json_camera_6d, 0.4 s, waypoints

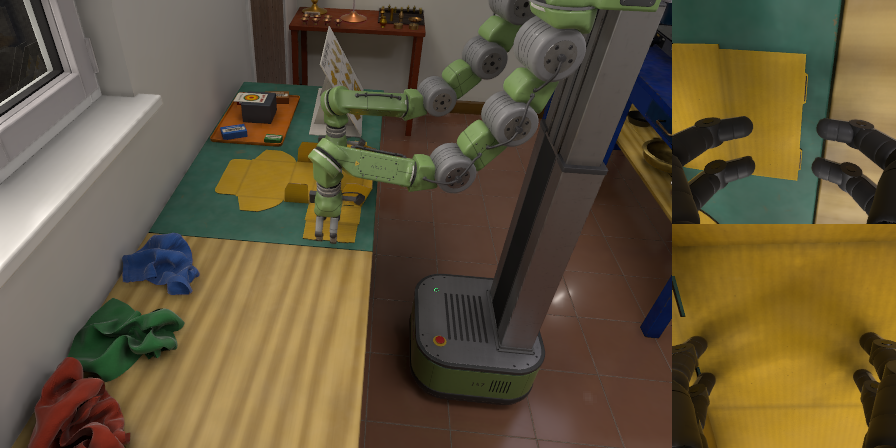R -4 -155 1585, -3 78 62, -11 62 -78, 126, tips 19 -74 146, 18 73 146, -18 73 146, -18 -74 146. L -19 14 1344, -1 67 75, -11 74 -66, 48, tips 18 32 131, 18 -32 131, -18 -32 130, -18 32 130. Base. Camera 877, 2 -78 -62
{"right": {"position": [-0.004, -0.155, 1.585], "rotation": [0.994, 0.086, -0.066, -0.105, 0.615, -0.781], "gripper": 0.126, "thumb": [0.019, -0.074, 0.146], "index": [0.018, 0.073, 0.146], "middle": [-0.018, 0.073, 0.146], "ring": [-0.018, -0.074, 0.146]}, "left": {"position": [-0.019, 0.014, 1.344], "rotation": [0.993, 0.089, -0.072, -0.115, 0.740, -0.663], "gripper": 0.048, "thumb": [0.018, 0.032, 0.131], "index": [0.018, -0.032, 0.131], "middle": [-0.018, -0.032, 0.130], "ring": [-0.018, 0.032, 0.130]}, "base": [0.000, 0.000, 0.000]}

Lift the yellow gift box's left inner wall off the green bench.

{"right": {"position": [-0.003, -0.146, 1.594], "rotation": [0.994, 0.085, -0.072, -0.109, 0.616, -0.780], "gripper": 0.116, "thumb": [0.018, -0.071, 0.147], "index": [0.018, 0.071, 0.147], "middle": [-0.018, 0.072, 0.147], "ring": [-0.018, -0.072, 0.147]}, "left": {"position": [-0.019, 0.038, 1.369], "rotation": [0.993, 0.088, -0.074, -0.115, 0.740, -0.663], "gripper": 0.048, "thumb": [0.018, 0.032, 0.130], "index": [0.018, -0.032, 0.130], "middle": [-0.018, -0.032, 0.130], "ring": [-0.018, 0.032, 0.130]}, "base": [0.000, 0.000, 0.000]}
